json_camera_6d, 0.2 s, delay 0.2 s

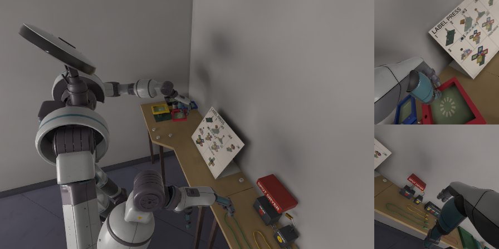R 71 307 635, 31 83 47, 93 -37 2, 119, tips 21 -14 152, 30 130 154, 6 130 155. L -12 -94 1521, 8 76 65, -100 8 2, 6, tips 21 -44 153, 32 -70 154, 8 -70 154. Base. Camera 1019, 3 -78 -62
{"right": {"position": [0.071, 0.307, 0.635], "rotation": [-0.189, -0.429, 0.883, 0.931, -0.365, 0.022], "gripper": 0.119, "thumb": [0.021, -0.014, 0.152], "index": [0.030, 0.130, 0.154], "middle": [0.006, 0.130, 0.155]}, "left": {"position": [-0.012, -0.094, 1.521], "rotation": [0.037, 0.648, -0.761, -0.996, 0.082, 0.021], "gripper": 0.006, "thumb": [0.021, -0.044, 0.153], "index": [0.032, -0.070, 0.154], "middle": [0.008, -0.070, 0.154]}, "base": [0.000, 0.000, 0.000]}

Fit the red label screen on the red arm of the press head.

{"right": {"position": [0.070, 0.307, 0.635], "rotation": [-0.189, -0.429, 0.883, 0.931, -0.365, 0.022], "gripper": 0.119, "thumb": [0.021, -0.014, 0.152], "index": [0.030, 0.130, 0.154], "middle": [0.006, 0.130, 0.155]}, "left": {"position": [-0.021, -0.129, 1.577], "rotation": [0.253, 0.617, -0.746, -0.966, 0.124, -0.225], "gripper": 0.000, "thumb": [0.023, -0.072, 0.142], "index": [0.030, -0.056, 0.148], "middle": [0.008, -0.057, 0.147]}, "base": [0.000, 0.000, 0.000]}
